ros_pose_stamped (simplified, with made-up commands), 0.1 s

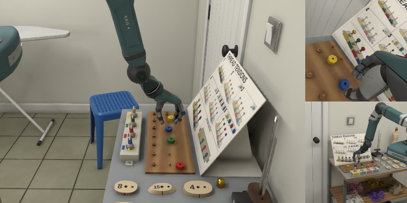R 614 34 58, 0 0 -100, 100 3 0, 33, tips 14 23 124, 21 71 126, 4 71 125. Camera 329 -836 615, 22 86 -46, 97 -25 0
pose: {position: {x: 0.6139, y: 0.0342, z: 0.0583}, orientation: {x: -0.696, y: -0.718, z: 0.000, w: 0.002}}
gripper: {position: 0.0331}
thumb: {thumb_x: 0.0145, thumb_y: 0.0226, thumb_z: 0.1242}
index: {index_x: 0.0207, index_y: 0.0708, index_z: 0.1256}
middle: {middle_x: 0.0039, middle_y: 0.0706, middle_z: 0.1254}

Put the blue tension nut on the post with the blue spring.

pose: {position: {x: 0.6147, y: 0.0357, z: 0.0523}, orientation: {x: -0.695, y: -0.719, z: 0.001, w: 0.001}}
gripper: {position: 0.0335}
thumb: {thumb_x: 0.0146, thumb_y: 0.0224, thumb_z: 0.1242}
middle: {middle_x: 0.0039, middle_y: 0.0701, middle_z: 0.1257}
